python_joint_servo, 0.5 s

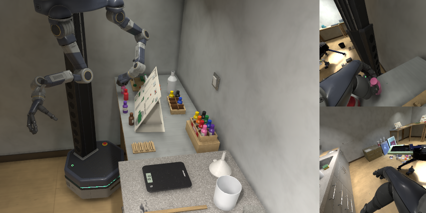R joints -14 18 98 101 29 -60 6, 358 -560 240, 76 7 -64, 9 -100 0, 96, tips 15 -12 123, 21 106 124, 4 106 125, -13 107 122, -28 104 102. L joints 77 49 -136 94 76 -83 -90, 135 219 82, -29 29 -91, 71 70 0, 17, tips 15 -30 124, 23 -61 125, 6 -62 125, -10 -40 62, -21 -40 56. Torso joints 825. Base. Camera 1420 -1107 1067, -48 69 -54, 79 61 6
right.servo_j([-0.241, 0.320, 1.704, 1.762, 0.503, -1.043, 0.098])
right.gripper.move(0.096)
right.move_thumb(0.015, -0.012, 0.123)
right.move_index(0.021, 0.106, 0.124)
right.move_middle(0.004, 0.106, 0.125)
right.move_ring(-0.013, 0.107, 0.122)
right.move_little(-0.028, 0.104, 0.102)
left.servo_j([1.344, 0.852, -2.372, 1.643, 1.326, -1.451, -1.571])
left.gripper.move(0.017)
left.move_thumb(0.015, -0.030, 0.124)
left.move_index(0.023, -0.061, 0.125)
left.move_middle(0.006, -0.062, 0.125)
left.move_ring(-0.010, -0.040, 0.062)
left.move_little(-0.021, -0.040, 0.056)
torso.move(0.825)
base.move(0.000, 0.000, 0.000)

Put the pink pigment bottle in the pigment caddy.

left.servo_j([1.366, 0.905, -2.305, 1.730, 1.390, -1.513, -1.524])
left.gripper.move(0.002)
left.move_thumb(0.016, -0.040, 0.121)
left.move_index(0.023, -0.056, 0.124)
left.move_middle(0.006, -0.057, 0.123)
left.move_ring(-0.010, -0.040, 0.058)
left.move_little(-0.021, -0.040, 0.052)
